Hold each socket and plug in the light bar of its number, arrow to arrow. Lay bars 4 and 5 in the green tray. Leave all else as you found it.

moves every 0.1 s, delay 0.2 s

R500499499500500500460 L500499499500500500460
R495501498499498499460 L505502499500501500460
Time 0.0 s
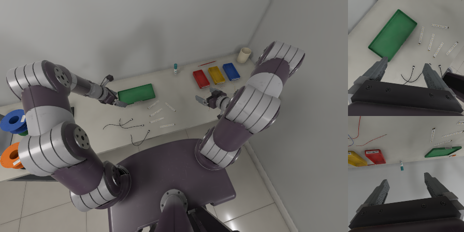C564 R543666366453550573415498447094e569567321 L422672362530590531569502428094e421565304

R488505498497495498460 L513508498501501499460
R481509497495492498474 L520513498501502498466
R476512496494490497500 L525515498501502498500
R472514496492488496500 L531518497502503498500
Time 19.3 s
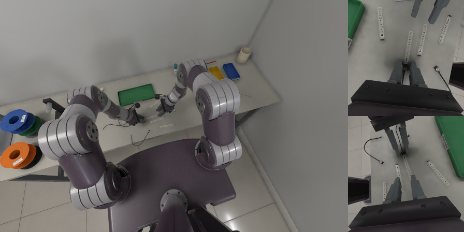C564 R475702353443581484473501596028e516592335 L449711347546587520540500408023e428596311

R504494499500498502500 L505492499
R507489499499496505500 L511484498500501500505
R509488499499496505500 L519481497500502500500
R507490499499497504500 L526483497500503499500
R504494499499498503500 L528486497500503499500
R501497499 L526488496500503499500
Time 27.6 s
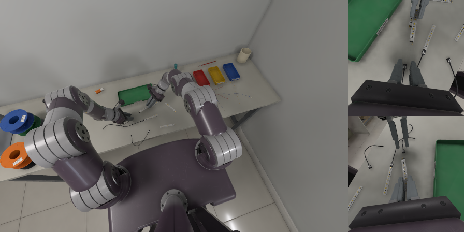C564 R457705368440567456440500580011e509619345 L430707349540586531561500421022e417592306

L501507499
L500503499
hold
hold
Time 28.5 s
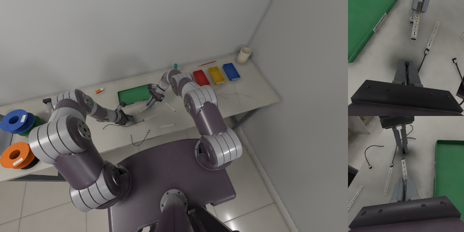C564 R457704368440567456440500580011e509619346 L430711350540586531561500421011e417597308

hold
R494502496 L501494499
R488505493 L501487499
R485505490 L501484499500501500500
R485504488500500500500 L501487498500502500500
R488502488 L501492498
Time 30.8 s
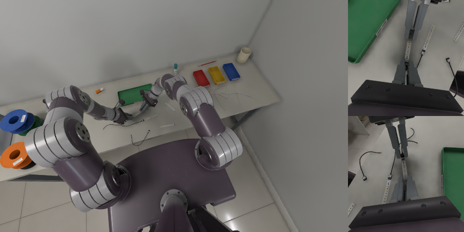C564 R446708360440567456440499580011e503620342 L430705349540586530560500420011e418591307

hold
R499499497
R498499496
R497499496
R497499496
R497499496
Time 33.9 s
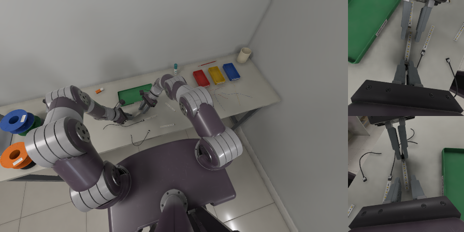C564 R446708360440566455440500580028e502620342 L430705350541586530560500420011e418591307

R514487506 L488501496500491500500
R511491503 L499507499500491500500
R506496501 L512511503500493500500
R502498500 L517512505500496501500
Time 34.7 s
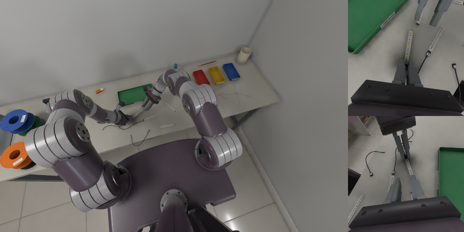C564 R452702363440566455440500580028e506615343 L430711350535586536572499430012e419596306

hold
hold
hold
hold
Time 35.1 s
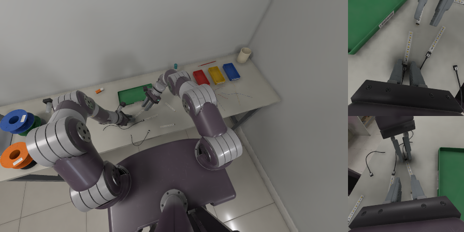C564 R452702363440566455440500580028e506615344 L430711350535586537572500431023e419596306

hold
L501499500
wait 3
R508497498497501499500 L507492498500502500500
R515495497494502497500 L515486497500504500505
R522494495492503495500 L526487495500507500500
R526493494490504494500 L536490494500509500500
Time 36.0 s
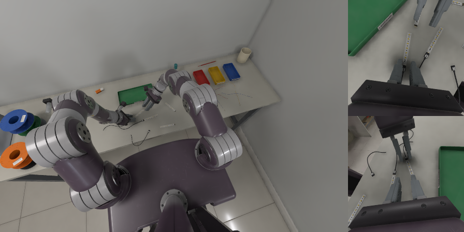C564 R454702362440565454441503581028e507615344 L432709350536586536571500429024e420595305

R530492494488504493500 L545492492500512500500
R533491493487504492500 L550493491500514500500
R535490492486504491500 L553494490500514500500
R536490492485505491500 L554493490500514499500
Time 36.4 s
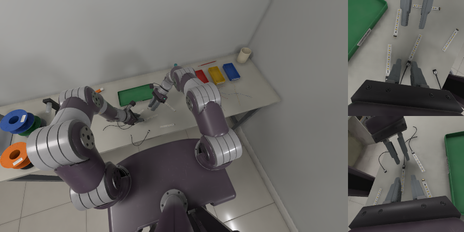C564 R467699360443562446448523582028e513611346 L451705346541586529557500418028e432590306

R537490492485505491500 L554493489500515499500
R537489492485504491500 L553493490500515500500
R536489492485504491500 L551494491500514500500
R535490492485505492500 L548494491500513499500
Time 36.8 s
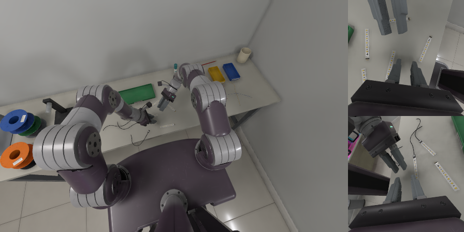C564 R480695357446557439457544579028e519609348 L471703342545587521541500409028e442588306

R533490493486505492500 L541495492500511499500
R531491493487504492500 L534495493500510499500
R526492494489503493500 L527496495500508499500
R521493495490502494500 L520497496500506499500
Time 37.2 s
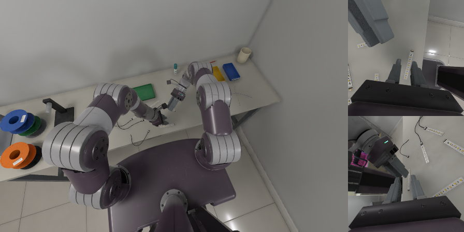C564 R494691354447550431469564570028e527608350 L490701339548587512525500403028e455586306

R517494495492502496500 L510498497
R513495496494501497500 L503498498
R507497497
R502498498499500499500
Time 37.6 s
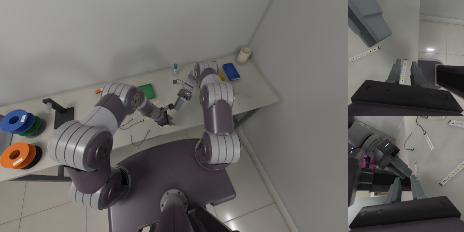C564 R504688352448543427477576561028e534609351 L497700337549587509518500402028e460586306

hold
R499499499
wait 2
L499499498
R498499499 L498499498
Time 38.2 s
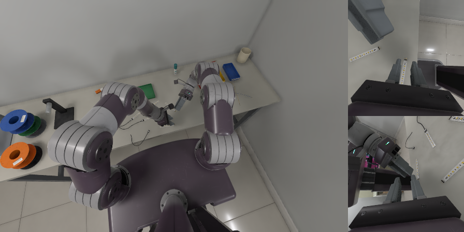C564 R504688352448543426477576560028e534609351 L497700337550586509518500402028e460586306

hold
hold
hold
L501508499500500500494
L503516500
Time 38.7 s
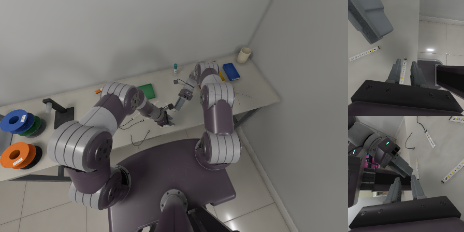C564 R504688352448543426477576560028e534609351 L497700337550586509518500402028e460586306

L503519500
L503518500500500500500
L502515499
L501511499
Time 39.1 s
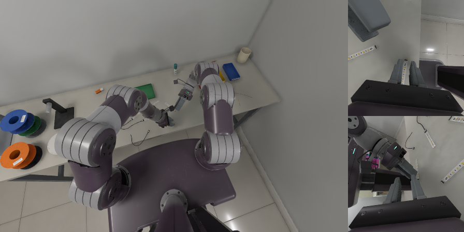C564 R504688352448543426477576560028e534609351 L498707337549586508518500402022e461591307

L499506499
L499503499
hold
hold
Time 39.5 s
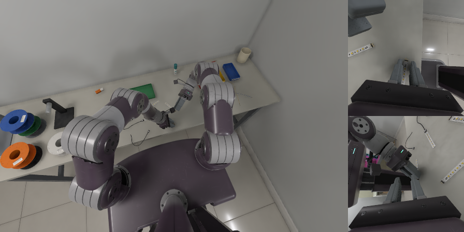C564 R504688352448543426477576560028e534609351 L498711338549586508518499402022e462596308

hold
L500500499500500500478
hold
hold
hold
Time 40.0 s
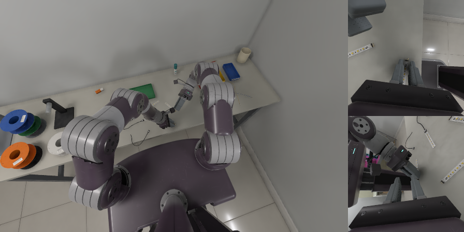C564 R504688352448543426477576560028e534609351 L498711338550586509518500402011e462596308

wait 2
R498500497 L497492497502500500500
R497500495498502496500 L495485494505499500500
R497499495489509484500 L492483492510499499500
R499498497480517471500 L489486490513499499500
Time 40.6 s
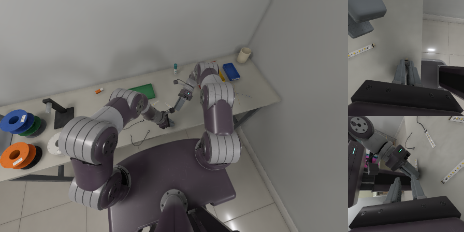C564 R503688351448543426480578560028e534609350 L497708337549586512518503402011e461593305

R499499499476521464500 L488488489514498499500e490495470
R499499500475521463500 L489490490515501500500e492496474
R500500499475521463500e499503501 L493494494519516506500e496496489
R500500499475521463500 L497498497523532513500
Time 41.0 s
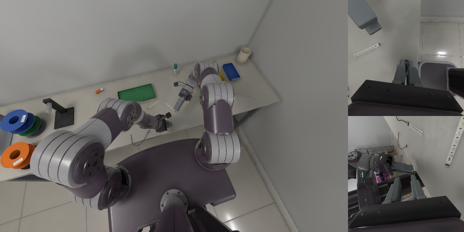C564 R503688351448542426534590528028e534609352 L493703333551581530519523405011e456591293

R500499499476521462500 L499500499525540517500
R499499499476521462500 L500499499526542518500
R499499499475522463500 L500499499526542517500
R500499498475522463500 L500499499526541517500
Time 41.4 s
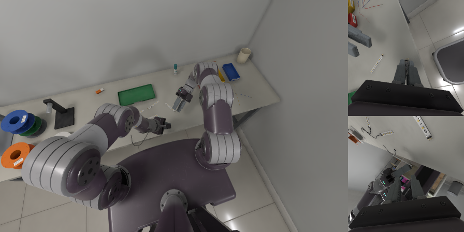C564 R503689351448543426574565486028e533610352 L492703333550580532470551419011e456592291

R500499499475521463500 L499499499526541517500
R498499498477519465500 L499499499525542518500
R491502489483513475500 L500499499525542518500
R485504480489506486500 L500499499526541517500
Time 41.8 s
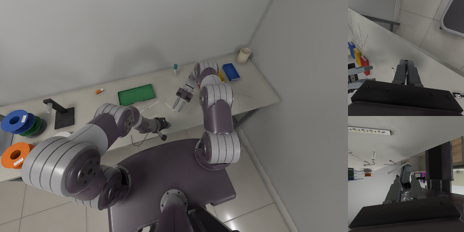C564 R503689351448542426582499443028e533609352 L492703333550580532419556485011e456591291

R484503479493503493500 L499499498526541517500
R488502484495502496500 L499499498524539516500
R493501491 L499498498517524510500
R498500497500500499500 L498498498509508504500
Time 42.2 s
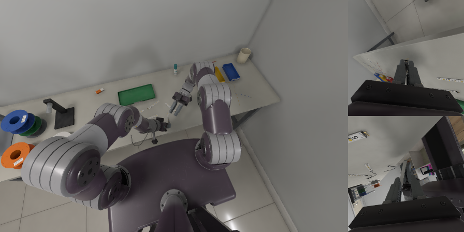C564 R498690344449540424577480439028e530609352 L492703333550580533418533547011e456591291

L498498498
hold
hold
hold
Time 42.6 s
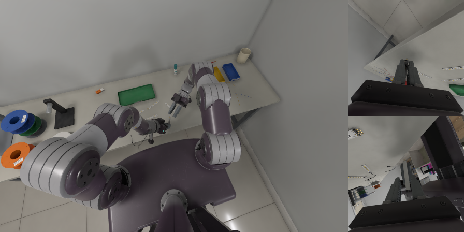C564 R497691343450540423576479439028e528608352 L491703332550579535424521561011e456591291

R496503493500499501500
R493506487499498502500
R493507485 L499499499
R494505487
R496502492
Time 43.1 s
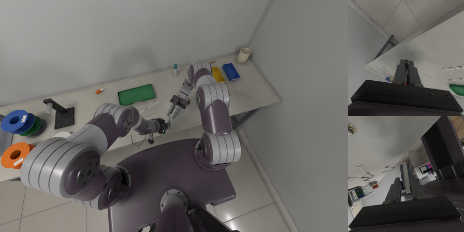C564 R495693340450538422578479440028e527610351 L491703332550579535423521561011e456591291

hold
hold
R500499499500500500472
hold
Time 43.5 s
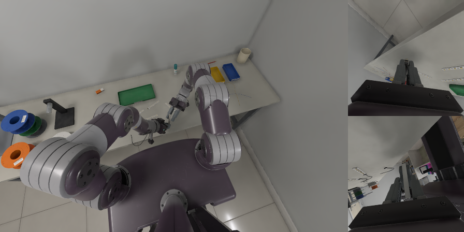C564 R494694337450538422578479440028e526610351 L491703332550579535424521561011e456591291

hold
L500499499501501500500
hold
hold
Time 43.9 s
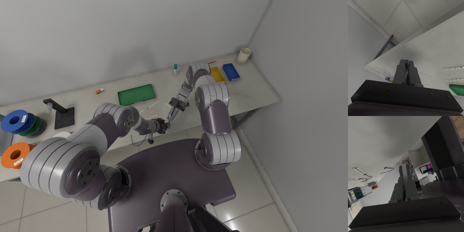C564 R494694337450538422578480440011e526610351 L491703332550579535424521561011e456591291

L500499499500500500517
hold
hold
hold
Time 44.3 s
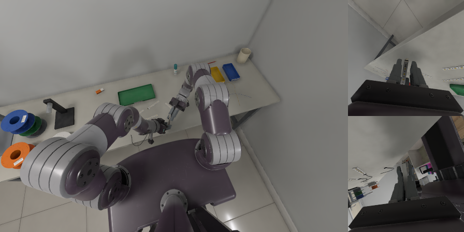C564 R494694337450538422578479440011e526610351 L491703332550579535424521561028e456591291

R499500500501500500500 L498498499
R497502502502500500500 L493492496500499500500
R494503503505498502500 L487485493500497501500
R495502502514490517500 L478482491500494502500
R498500500522482533500 L470482491500490502500
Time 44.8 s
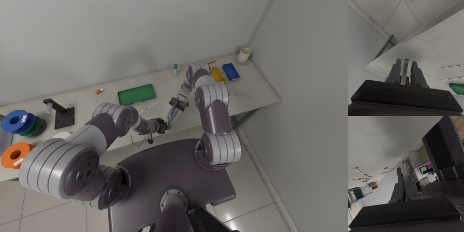C564 R493694338450539423578480440011e525610351 L490701332550579535424521561028e455589291

R500499499525478540500 L467484493500487503500
R500499499526478541500 L469487495498485502500
R500499500526478542500 L480492497492476493500
R500500500525477542500 L492497498485465484500
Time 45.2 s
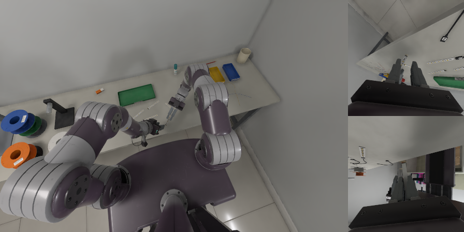C564 R492695338451541423587528460011e525610350 L479694329542580542416518550028e451580286

R500500499525477542500 L499499500482461479500
R500499499526477542500 L501500499482460478500
R500499499526477542500 L500500499482460479500
R500499499525477541500 L500499499482461479500
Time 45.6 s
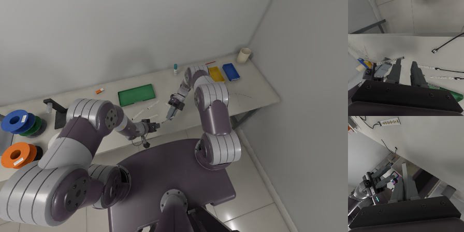C564 R492695338451541423550586515011e525611349 L473692329538581544410544495028e449577289

R500499499525477542500 L500499499483461478500
R500499499525477542500 L500499499483460478500
R500499499525478542500 L500499499483460478500
R500499499526478542500 L500500499482460478500
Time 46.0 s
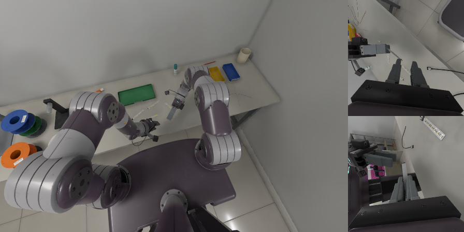C564 R492695339452542423491585552011e525611348 L474692329537582544441558443028e450576292

R500499499526477542500 L500500499482460478500
R499500500524478538500 L499499499483461478500
R491505506520485523500 L499499500483461478500
R483510511516493507500 L500499499482460478500
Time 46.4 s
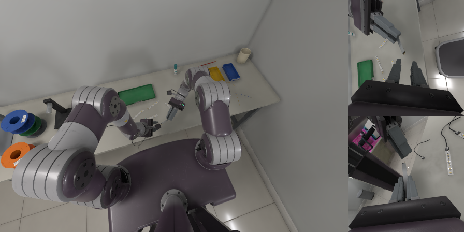C564 R492695338451542424432536564011e525611347 L474692328537582544505546411028e451576296

R479513515514497499500 L500499499482460478500
R479514516513498497500 L498501499484462480500
R481512514512498497500 L488508497491472488500e496508512
R484510512511498497500 L477514496498482497500e490514508
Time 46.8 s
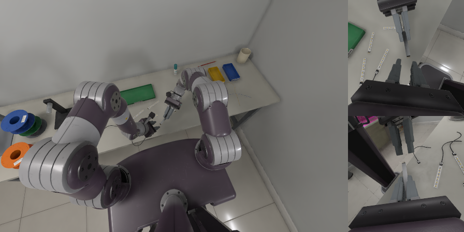C564 R486699343454552428418506557011e520612346 L474692329537582544565511425028e451575299

R487508510509499498500 L473516495501488502500
R490506507507500499500 L475514495501490502500
R494502504 L479511496501492502500
L484509497501494502500
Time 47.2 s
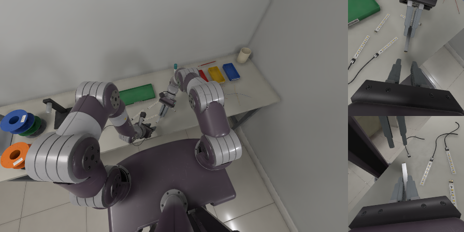C564 R480703349459565436416501555011e515611345 L466696327531582548586498449028e448580302

L492505498500496502500
Le500500481
L500499499
Le499500483
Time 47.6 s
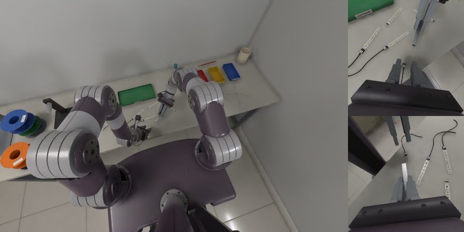C564 R478704350459567438416500555011e514611345 L459700327524582552591500458028e445584302

hold
Le499501490
hold
hold
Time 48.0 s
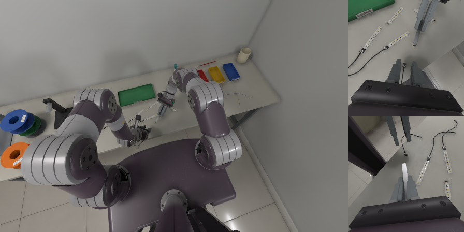C564 R478704350459567438416500555011e514611345 L459700327524582552591500458028e445584300

hold
hold
R501499499
hold
R501499499
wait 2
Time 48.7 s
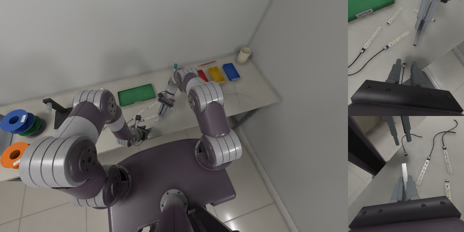C564 R478704350459567438416500555011e514611345 L459700327524582552591500458028e445583299

L501507501501500500494
L501515503501500499500
L502518504
L501517503
L501514501
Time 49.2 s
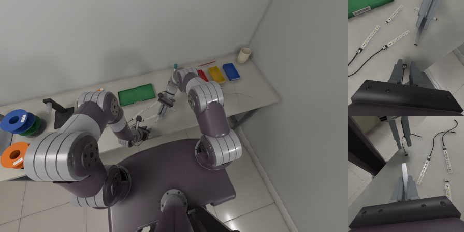C564 R478704350459567438416500555011e514611345 L459705328524582552591500458022e445587300

L500510500
L500506499
L500504498
hold
